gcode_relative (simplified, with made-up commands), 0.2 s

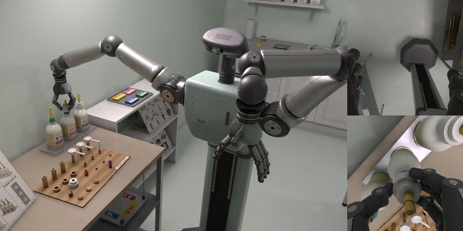R 205 -856 204, -6 1 -100, -85 52 6, 35, tips 0 -24 145, 23 15 145, 0 28 148, -23 16 146. L 425 233 420, 0 0 -100, 0 -100 0, 126, tips 0 76 145, 23 -74 147, 0 -74 147, -23 -74 147. Base. Camera 1174 481 940, -75 -49 -44, -56 82 5

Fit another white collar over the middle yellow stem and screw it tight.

T1 G91 G1 X-0.7 Y-0.1 Z-12.3 A0.0 B0.0 C0.0 S20.2
